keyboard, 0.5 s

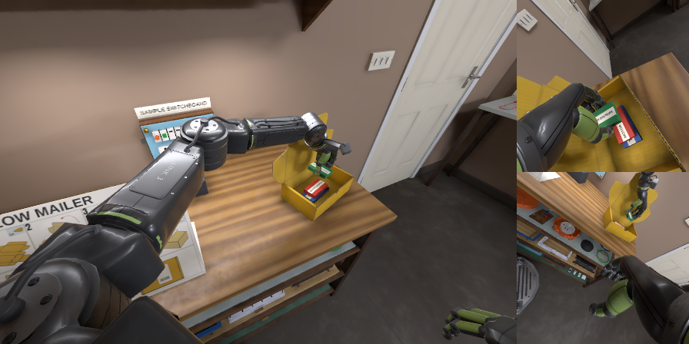R 361 458 54, -1 100 2, -32 -2 95, 63, tips 15 8 125, 21 86 125, 4 86 125, -13 86 121, -27 88 109. L 231 458 557, 0 100 0, -75 0 -67, 39, tips 14 -19 125, 21 -73 125, 4 -74 125, -13 -74 122, -27 -69 109. Base. Head 31 40. Camera 590, 0 64 76, 100 0 0

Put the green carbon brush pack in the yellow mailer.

L> d2 f53 w3 x15
